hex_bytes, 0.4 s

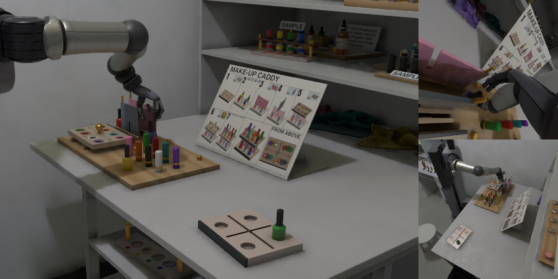R -188 461 1727, 0 100 0, 99 0 12, 25, tips 12 20 104, 20 58 105, 5 58 105, -8 34 55. Base. Camera 1327, 1 30 96, 100 -2 0

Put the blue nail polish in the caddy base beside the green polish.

8037F48CF800800800D0180484B7FA8007C77FE7FC7B87FF800800800800800800
